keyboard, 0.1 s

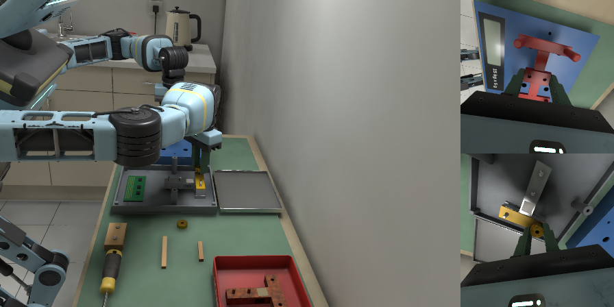R -37 516 964, 0 100 0, -71 0 71, 24. L -148 476 1190, 1 100 0, 99 -1 12, 50. Base. Camera 1393, 4 43 90, 100 -9 0

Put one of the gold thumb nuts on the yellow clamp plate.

R> f2 x24 L> x10
